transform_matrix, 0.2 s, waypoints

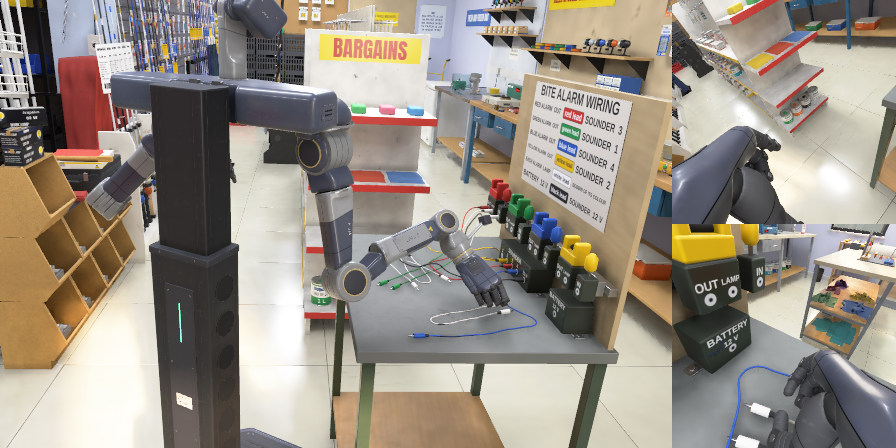R 296 -604 38, 36 -35 -87, -70 -71 0, 9, tips 18 30 106, 18 64 108, 6 43 74, -10 40 66, -21 39 60. L 375 288 181, 4 -26 -97, -98 -17 0, 72, tips 15 12 123, 15 -106 124, 6 -44 74, -10 -40 66, -21 -39 59. Base. Camera -1003 -763 661, 85 40 -33, 44 -90 5
right matrix: 0.615 -0.704 0.356 0.296 -0.612 -0.710 -0.349 -0.604 0.498 -0.003 -0.867 0.038; gripper: 0.009; thumb: 0.018 0.030 0.106; index: 0.018 0.064 0.108; middle: 0.006 0.043 0.074; ring: -0.010 0.040 0.066; little: -0.021 0.039 0.060
left matrix: 0.168 -0.985 0.045 0.375 -0.951 -0.174 -0.256 0.288 0.260 0.000 -0.966 0.181; gripper: 0.072; thumb: 0.015 0.012 0.123; index: 0.015 -0.106 0.124; middle: 0.006 -0.044 0.074; ring: -0.010 -0.040 0.066; little: -0.021 -0.039 0.059
base: 0.000 0.000 0.000

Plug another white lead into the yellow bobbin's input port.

right matrix: 0.615 -0.702 0.359 0.306 -0.609 -0.712 -0.349 -0.615 0.501 -0.004 -0.865 0.019; thumb: 0.018 0.029 0.107; middle: 0.006 0.044 0.073
left matrix: 0.159 -0.986 0.045 0.375 -0.953 -0.165 -0.253 0.287 0.257 -0.003 -0.967 0.182; index: 0.016 -0.106 0.124; little: -0.022 -0.038 0.060
